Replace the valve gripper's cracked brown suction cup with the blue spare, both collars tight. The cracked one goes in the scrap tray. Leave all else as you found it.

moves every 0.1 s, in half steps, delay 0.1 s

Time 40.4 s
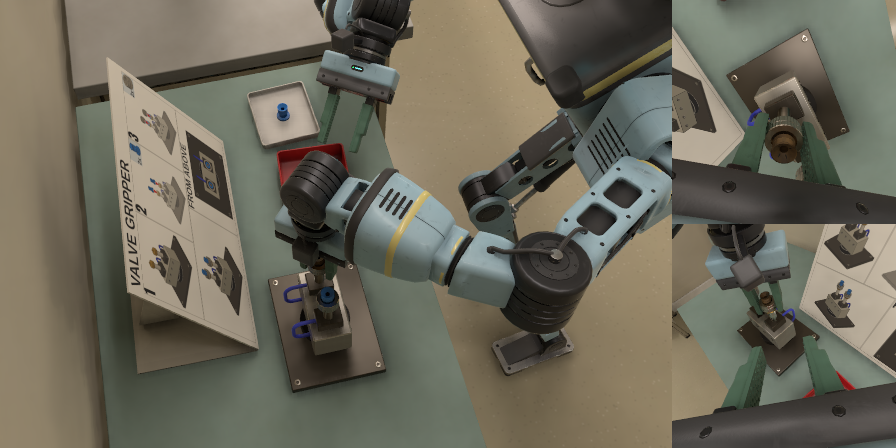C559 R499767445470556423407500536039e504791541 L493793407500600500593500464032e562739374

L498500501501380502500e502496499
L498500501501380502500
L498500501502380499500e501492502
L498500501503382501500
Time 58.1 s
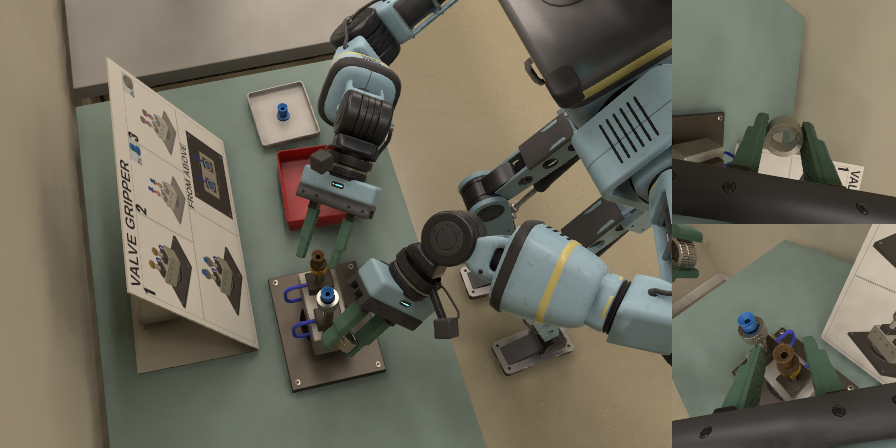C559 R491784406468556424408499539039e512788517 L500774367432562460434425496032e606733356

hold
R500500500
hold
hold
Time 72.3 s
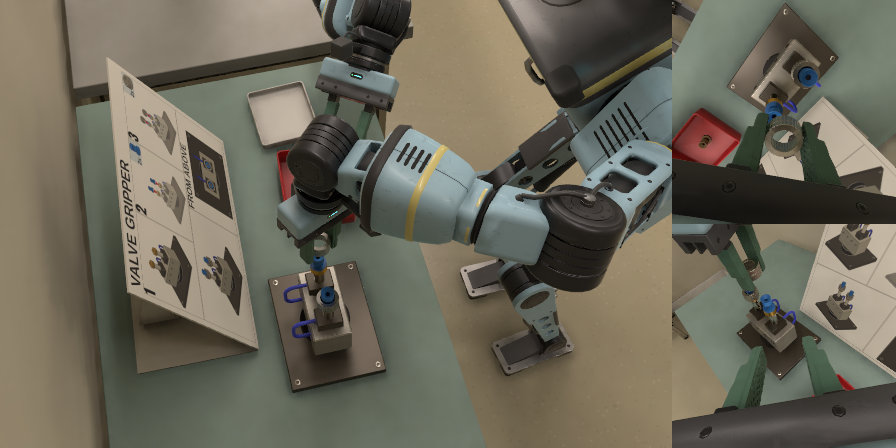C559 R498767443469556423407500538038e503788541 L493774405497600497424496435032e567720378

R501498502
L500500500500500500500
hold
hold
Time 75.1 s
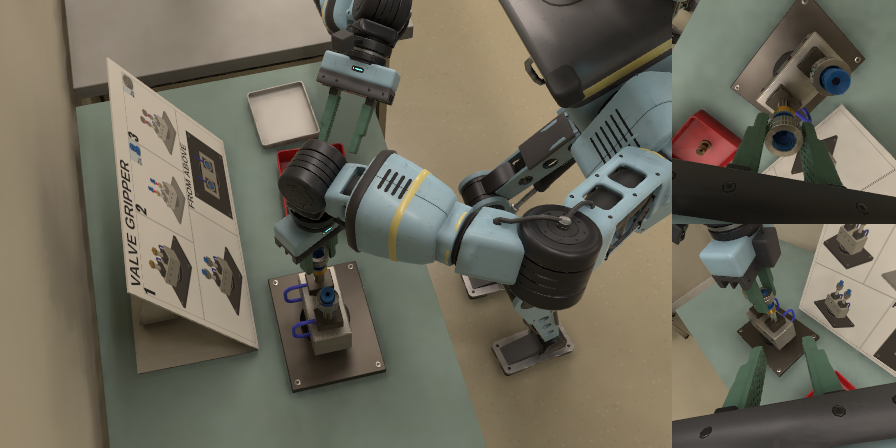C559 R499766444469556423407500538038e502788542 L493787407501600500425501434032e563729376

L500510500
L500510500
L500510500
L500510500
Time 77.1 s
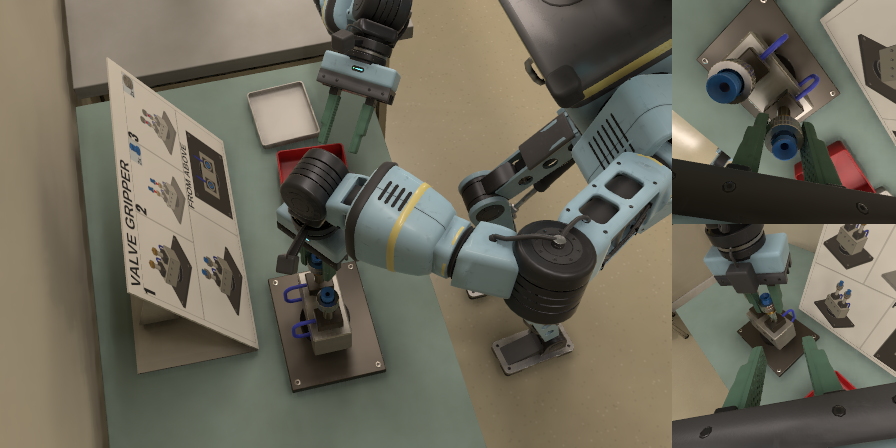C559 R499766444469556423407500538038e502788542 L493792407500600499430500572032e563735375

L500504500498616501500e496514497
L500504500497616499500
L500504500497616499500e496510500
L500504500497616499500
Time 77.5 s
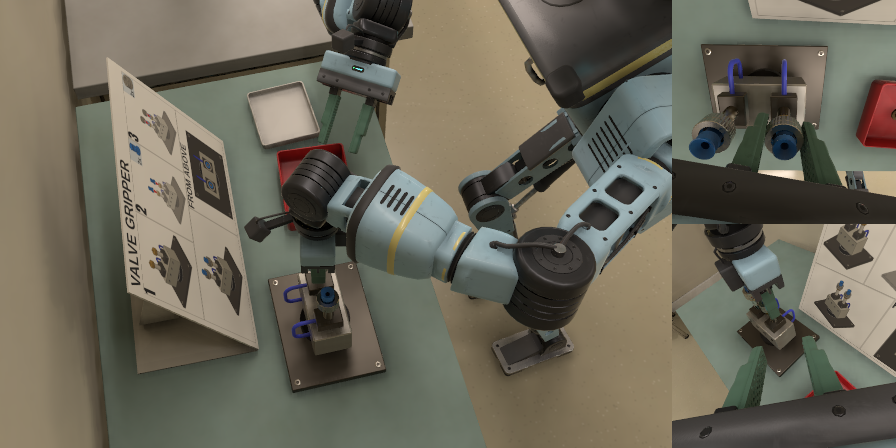C559 R499766444469556423407500538038e502788542 L493792407499600500509500600032e563737374

L500504500497614499500e497512499
L500504500498616501500
L500504500498616501500e497510499
L500504500498616501500
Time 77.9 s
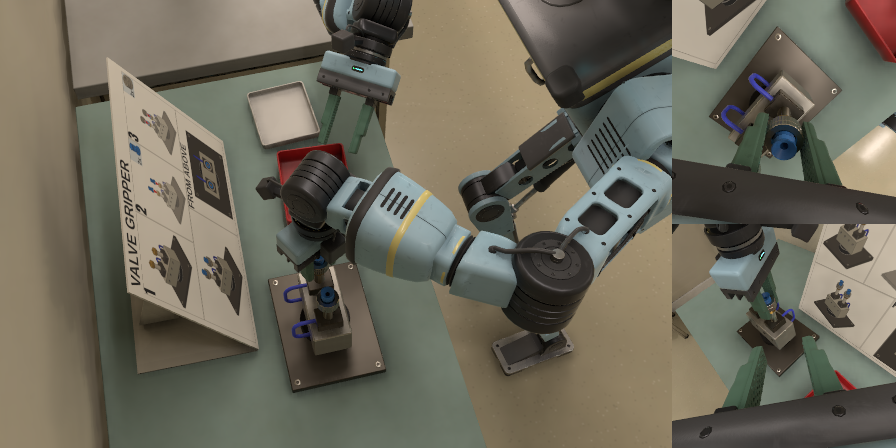C559 R499766444469556423407500538038e502788542 L493792408500600501582500558032e563739373

L500504500498616501500e499510498
L500504500498616501500
L500504500498614501500e501510497
L500504500498614501500
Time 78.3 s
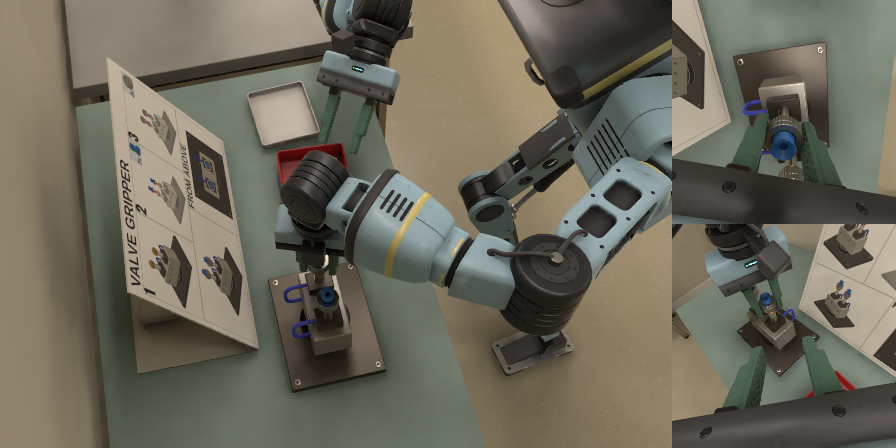C559 R499766444469556423407500538038e502788542 L493793408500600501597500476032e563740373

L500504500500616500500e499512498
L500504500500616500500
L500504500498616501500e497510499
L500504500498616501500
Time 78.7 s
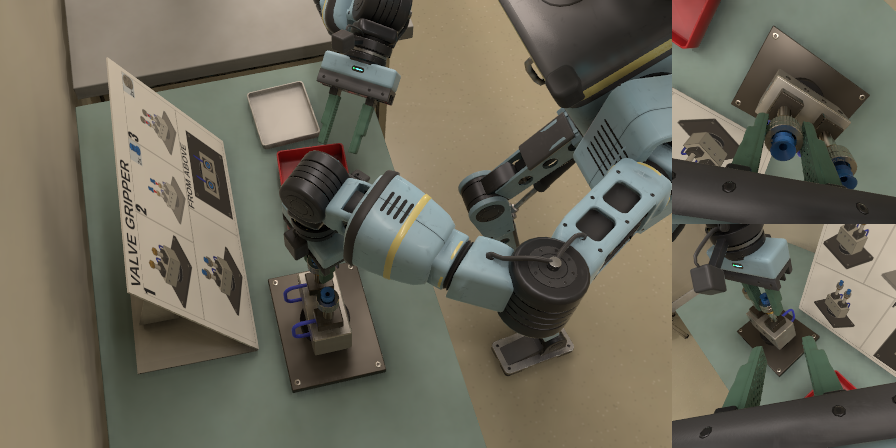C559 R499766444469556423407500538038e502788542 L493793408500600501545500411032e562742373

L500504500497608499500e497506499
L500504500499568498500
hold
hold
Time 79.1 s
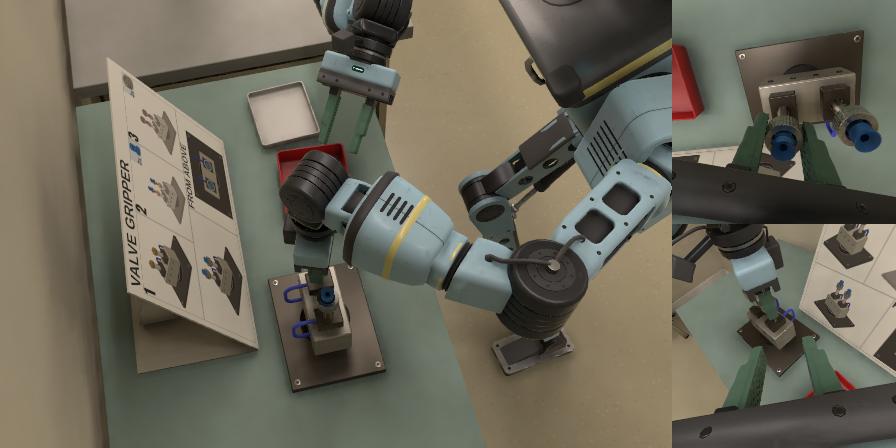C559 R499766444469556423407500538038e502788542 L493793408501600500485501401032e562743373

hold
L500504500500500500515
L500504500500500500510
hold
hold
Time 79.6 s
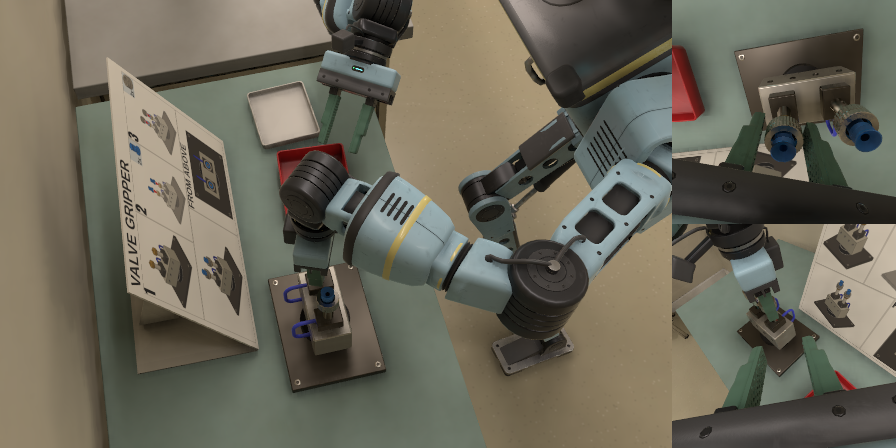C559 R499766444469556423407500538038e502788542 L493793407500600500484501401042e562743373

L500500500500476500500e502486504
L500500500500430500500
L500498500500398500500
L500500500500388500500
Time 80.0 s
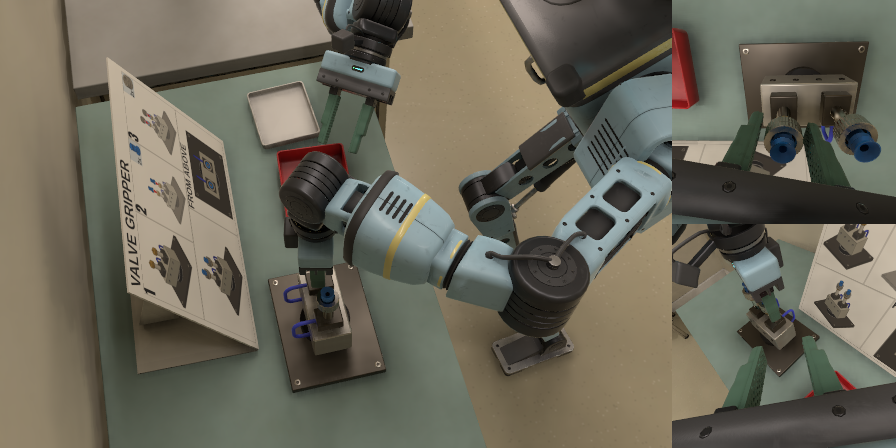C559 R499766444469556423407500538038e502788542 L493793407501600500498500400042e562741373

L500498500501386502500e502494499
L500500500503386501500
L500502500502386499500
L500500500500386500500e501492502
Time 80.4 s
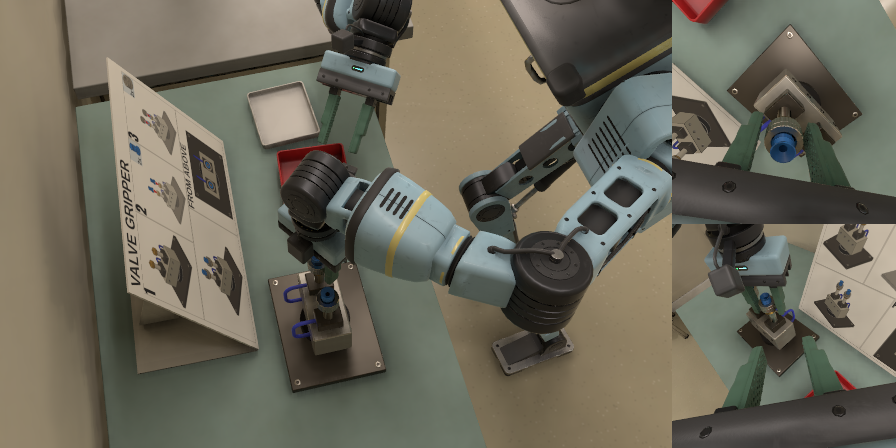C559 R499766444469556423407500538038e503788542 L493793407500600500580500440042e563739373

L498498501500386500500
L499500498501388502500e501492502
L500498500501388502500e500498500
L502500499502388499500e503506496
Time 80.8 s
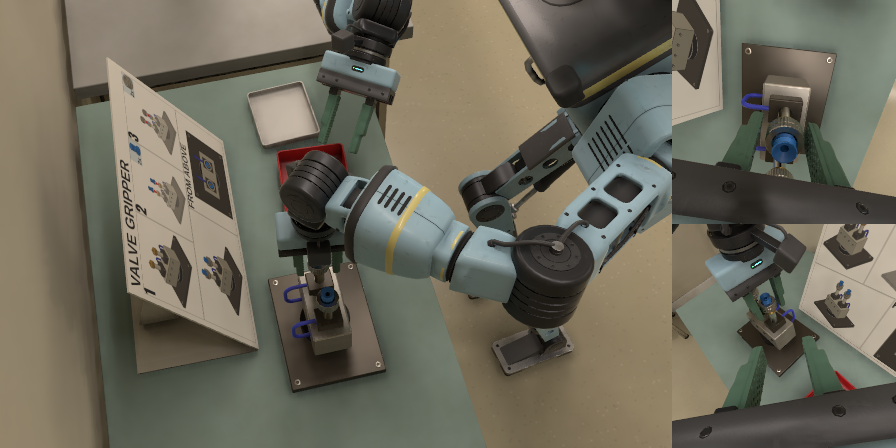C559 R499766444469556423407500538038e502788542 L493793407500600500598500521042e563736374

L500500500502390499500
L500502500500388500500e499494503
L500498500501384502500
L500500500501382502500
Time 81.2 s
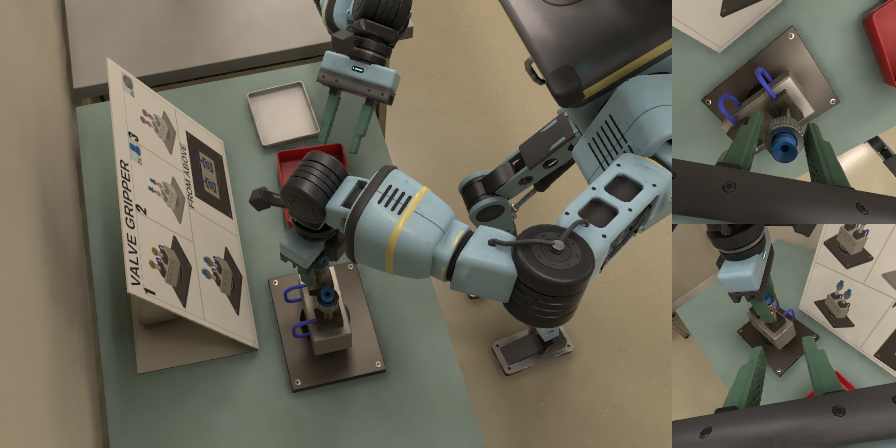C559 R499766444469556423407500538038e502788542 L493793407500600500549500587042e563736374

L500498500502382499500e498488505
L501500502502380499500
L500500500500380500500e499494503
L500498500500382500500
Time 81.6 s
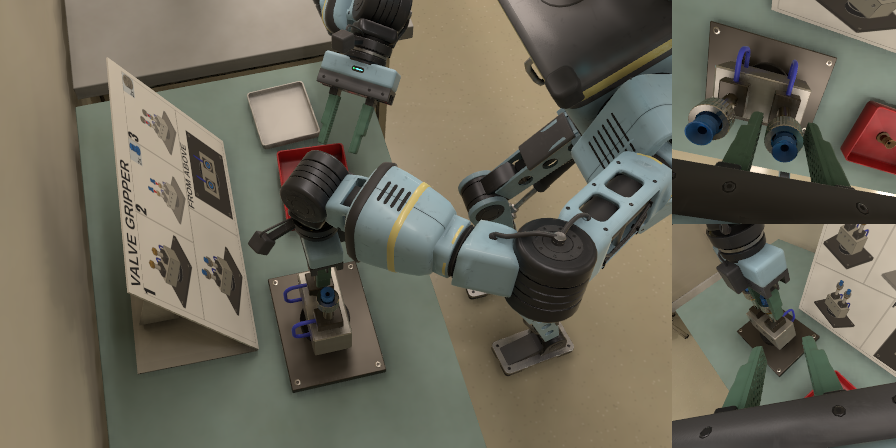C559 R499766444469556423407500538038e502788542 L493793407500600500463500593042e563733375

L500500500503382501500
L498500501503380501500e504486503
L500500500500384500460
L500500500500422500460e497496504
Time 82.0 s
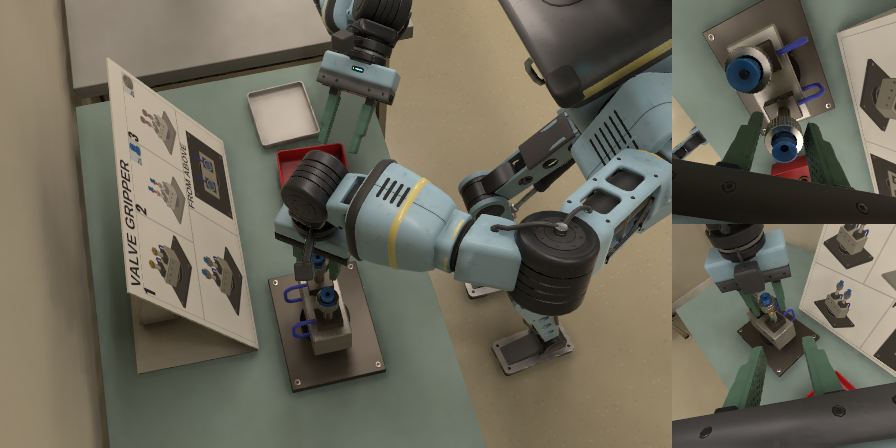C559 R499766444469556423407500538038e502788542 L493793407500600500404500529042e563730376

L500500500500468500463
hold
L500500500500504500500
L500500500500542500500
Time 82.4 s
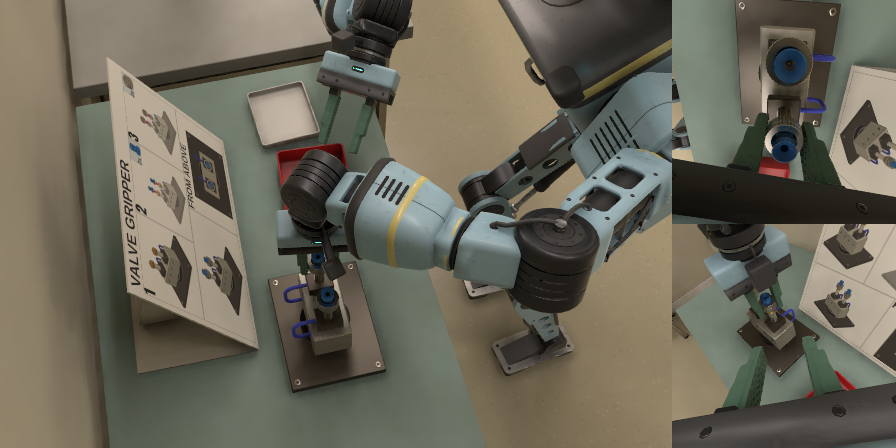C559 R499766444469556423407500538038e502788542 L493793407500600499400500494031e563730376

L500500500500588500500
L500500500500612500500e501516493
L500500500500618500500
L500500500498618501500e498512496
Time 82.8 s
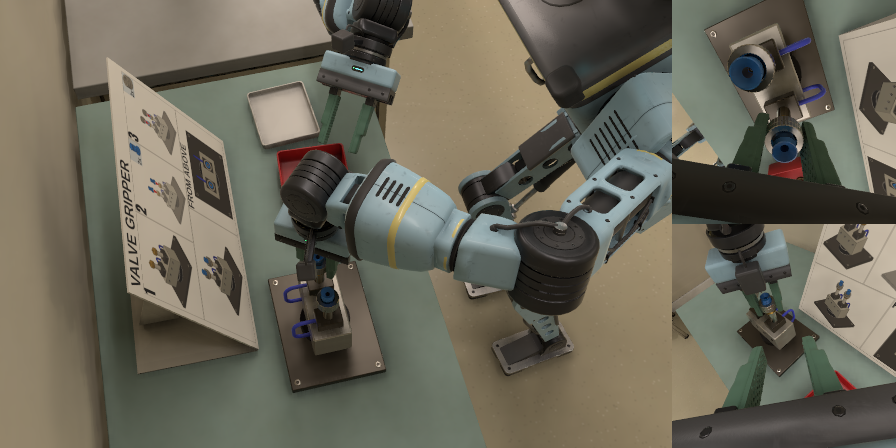C559 R499766444469556423407500538038e502788542 L493793407500600500407500537031e563731375

L500500500498620501500
L500500500497620499500e500516496
L500500500497618499500
L500500500498618501500
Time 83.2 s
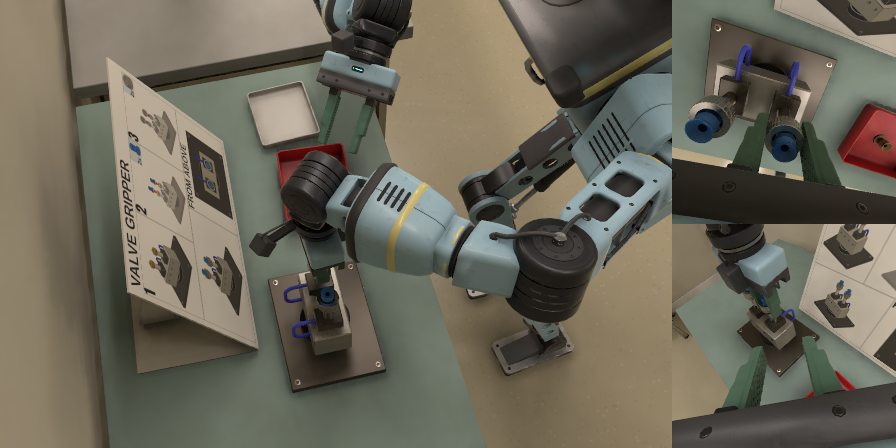C559 R499766444469556423407500538038e502788542 L493793407500600500481500598031e563734374

L500500500498620501500e497508499
L500500500498620501500
L500500500498620501500e497510499
L500500500496620502500
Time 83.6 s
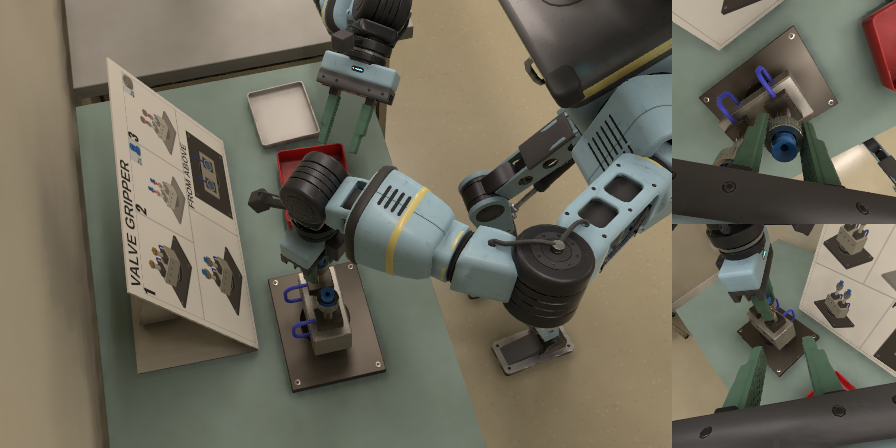C559 R499766444469556423407500538038e502788542 L493793407501600501565499576031e563736374

L500500500496618502500e497510499
L500500500498618501500
L500500500499620503500e498514496
L500500500498620501500
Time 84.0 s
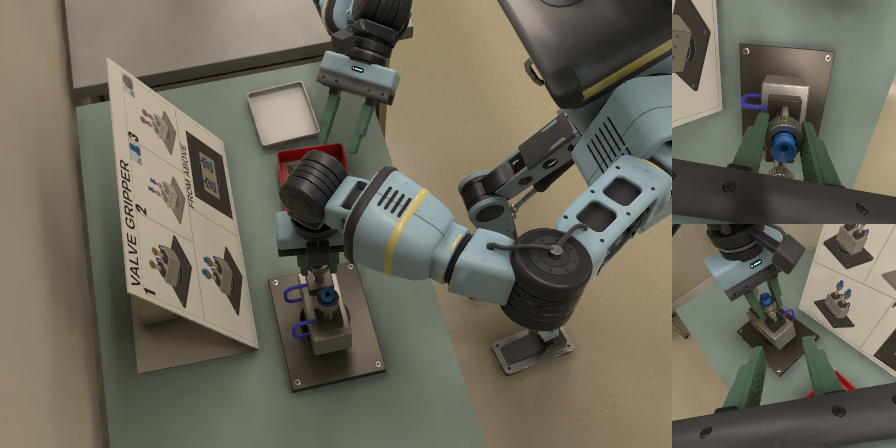C559 R499766444469556423407500538038e502788542 L493793407501600500600499497031e562738374

L500500500500618500500e503508496
L500500500500616500500
L500500500500614500500e499510498
L500500500500614500500
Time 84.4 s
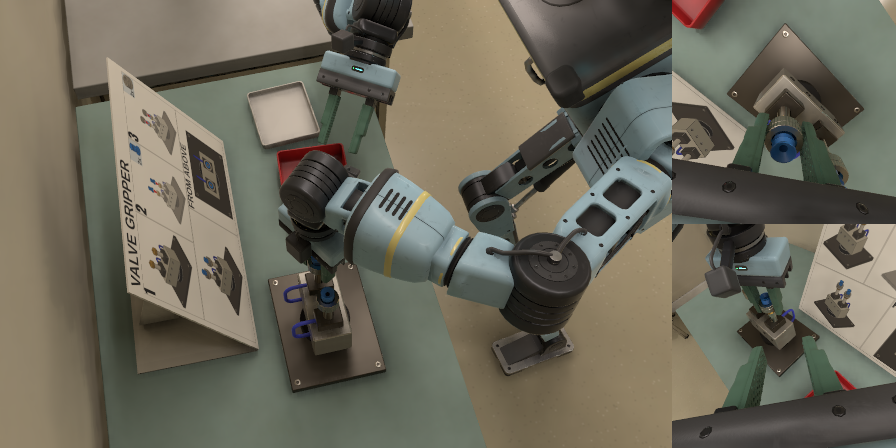C559 R499766444469556423407500538038e502788542 L493793407500600500561500421031e562740373

L500500500498614501500e499510498
L500500500498584501500
L500500500498538501500
L500500500500510500500
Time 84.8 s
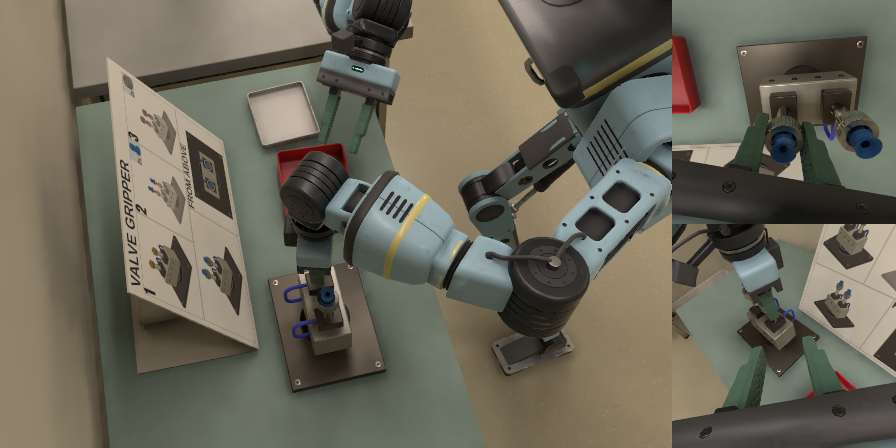C559 R499766444469556423407500538038e502788542 L493793407500600500488500401031e562742373

hold
hold
L500500500498500501515
L500500500498500501511
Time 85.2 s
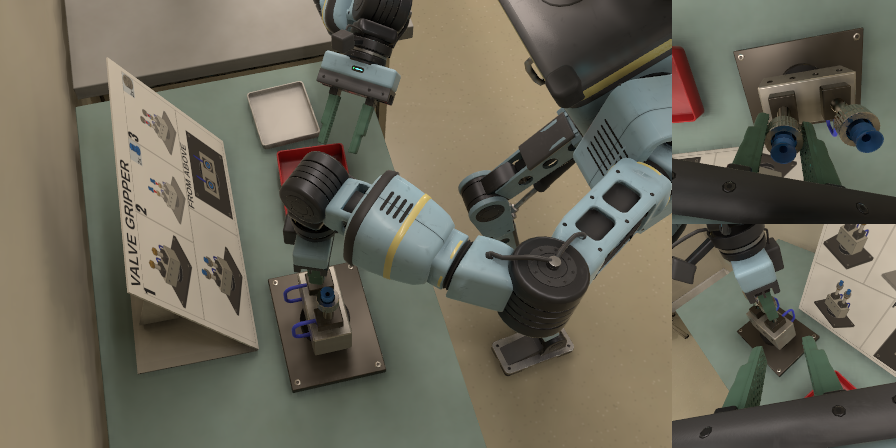C559 R499766444469556423407500538038e502788542 L493793407500600500484500401031e562742373

hold
hold
hold
L500500500500470500500
L500500500502424499500e502498499
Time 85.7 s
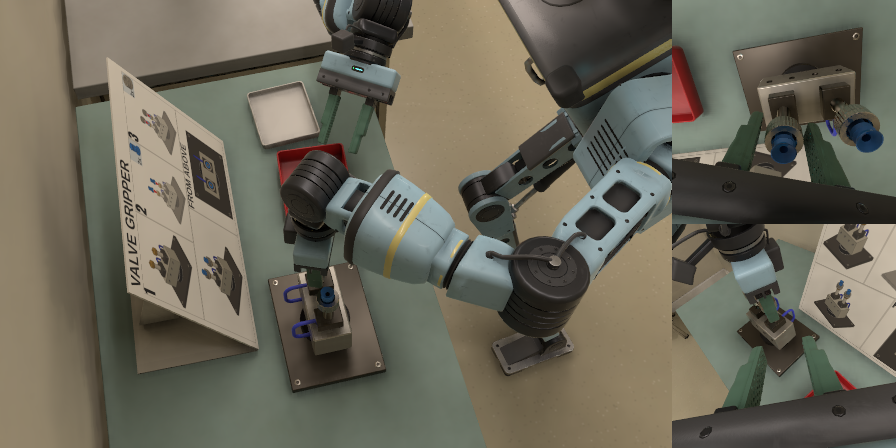C559 R499766444469556423407500538038e502788542 L493793407500600499484499401042e562742373

L500500500502396499500
L500500500500388500500e503492501
L500500500500384500500
L500500500501382502500e502496499
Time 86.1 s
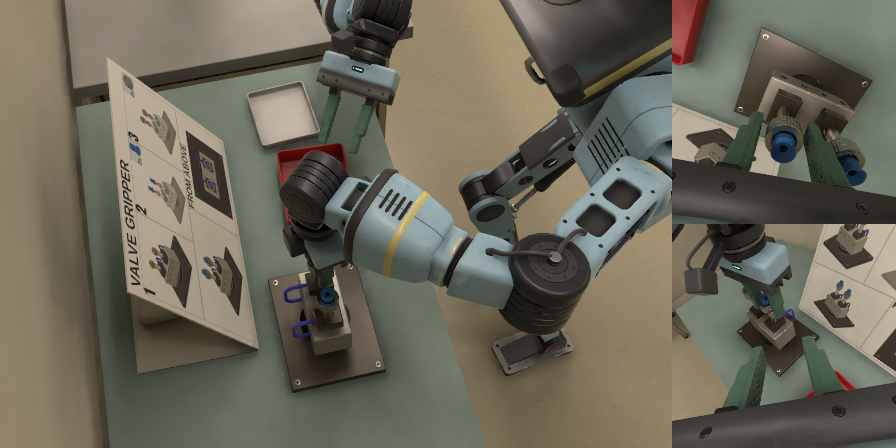C559 R499766444469556423407500538038e502788542 L493793407500600499550499413042e562740374

L500496500501382502500
L502502499503382501500e502494499
L500500500503380501500
L500500500502380499500e499492503
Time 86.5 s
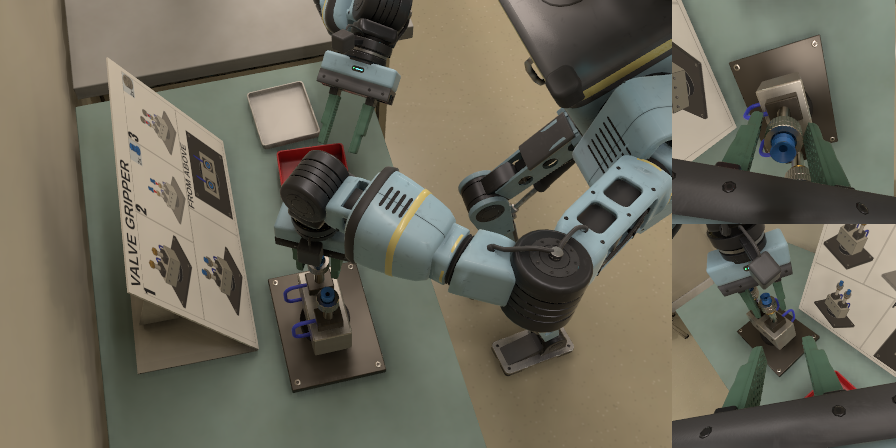C559 R499766444469556423407500538038e502788542 L493793407500600500599500484042e563739374

L498500501500382500500e499494503
L500502500500382500500
L500500500501380502500e501490502
L500498500501380502500
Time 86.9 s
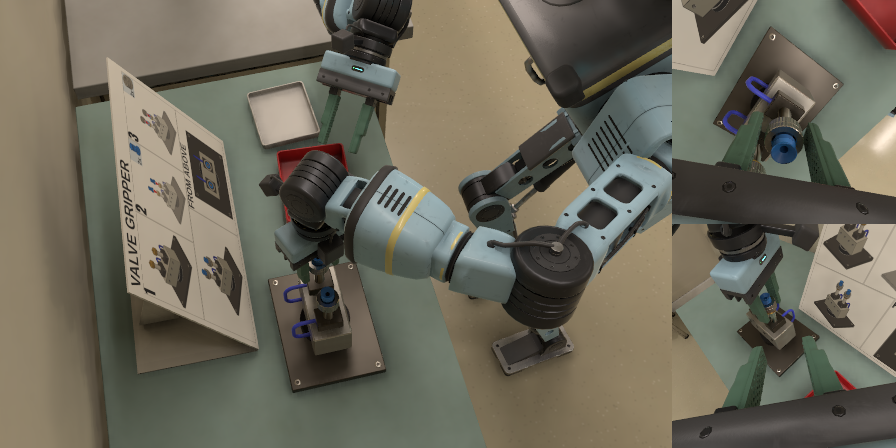C559 R499766444469556423407500538038e502788542 L493793407500600500574500567042e563736374

L500500500502382499500e499494503
L500498500502382499500
L500502500500382500500e503492501
L500500500500382500500
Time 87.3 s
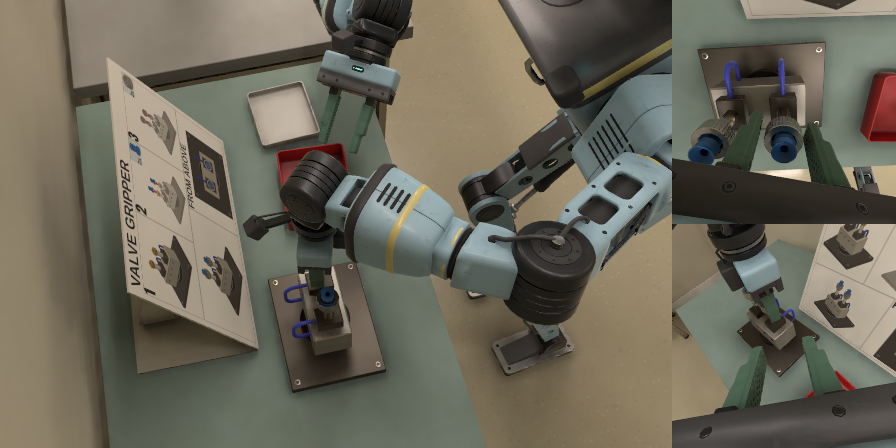C559 R499766444469556423407500538038e502788542 L493793408500600500505500600042e563734375

L500500500501380502500e499492503
L500500500501380502500
L500500500502380499500
L500498500502382499500e502488504
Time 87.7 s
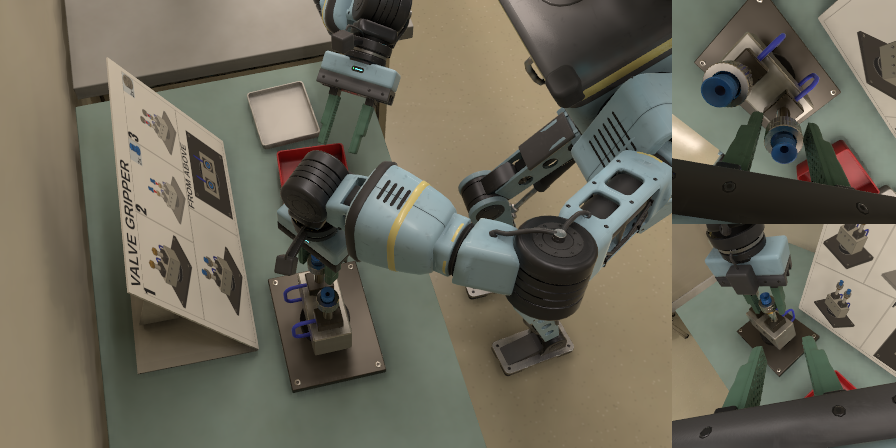C559 R499766444469556423407500538038e502788542 L493793407500600500418500557042e563732375

L500498500500404500460
L500500500500450500460
L500500500500486500467
hold
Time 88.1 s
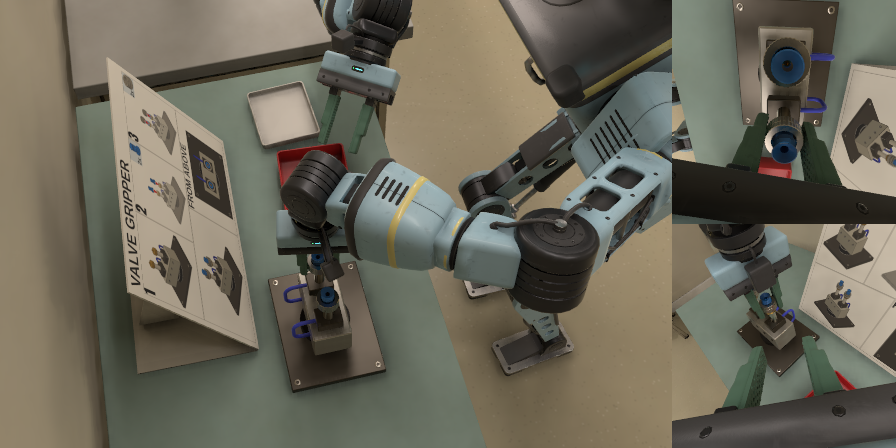C559 R499766444469556423407500538038e502788542 L493793407500600500400500495032e563730376

L500500500500524500500
L500500500500570500500e500512496
L500500500500604500500
L500500500498618501500e497518495
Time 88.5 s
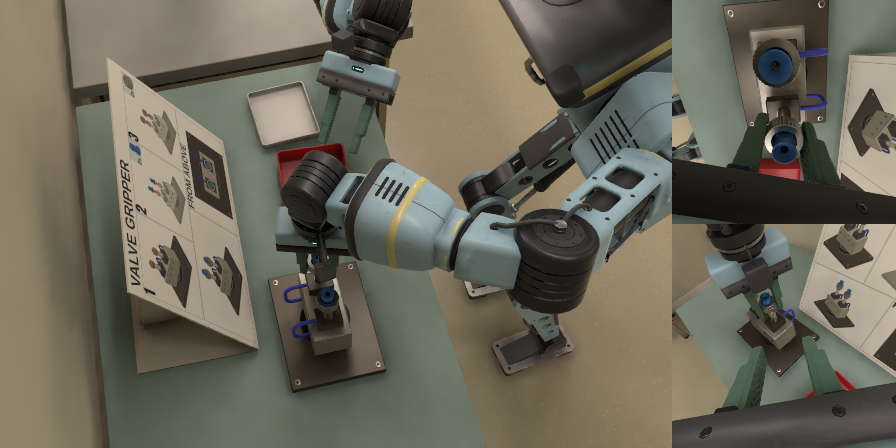C559 R499766444469556423407500538038e502788542 L493793407500600500402500518031e563731376

L500500500498620501500
L500500500500618500500
L500500500499618498500e497510499
L500500500497620499500
